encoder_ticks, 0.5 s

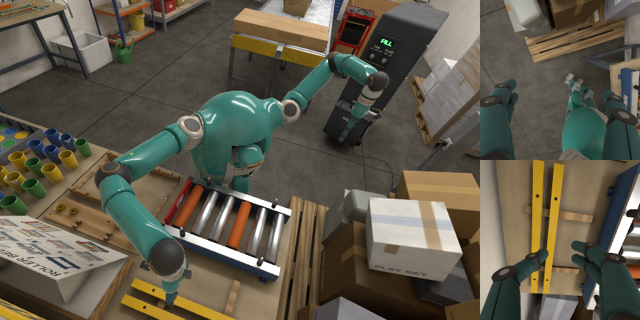R joints 86 82 -63 82 -80 98 55, 495 -421 183, -3 2 -100, -83 56 4, 35, tips 0 -27 146, 12 25 147, -12 26 146. L joints 62 133 -28 117 -47 99 -43, 253 418 337, 0 0 -100, 45 -89 0, 126, tips 0 75 145, 12 -74 147, -12 -74 147. Torso joints 469. Base. Camera 697 -421 930, -56 38 -73, 44 89 12
3027,2983,1335,2984,1134,3159,2674,35,0,-27,146,12,25,147,-12,26,146,2758,3562,1727,3378,1514,3173,1556,126,0,75,145,12,-74,147,-12,-74,147,469,0,0,2048

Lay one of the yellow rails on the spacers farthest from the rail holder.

2997,3005,1329,2959,1132,3129,2740,35,0,-27,146,12,25,147,-12,26,146,2758,3562,1727,3378,1513,3174,1557,126,0,75,145,12,-74,147,-12,-74,147,469,0,0,2048
